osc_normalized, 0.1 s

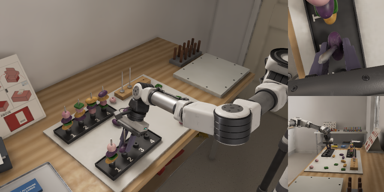R 679 307 888, 9 41 -91, 98 -21 0, 24. Base. Camera 304 924 1643, 36 -73 -58, -88 -47 5

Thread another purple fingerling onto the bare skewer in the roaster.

[0.000, 0.000, 0.000, 0.000, 0.000, 0.000, 0.31, 0.000, 0.000, 0.000]
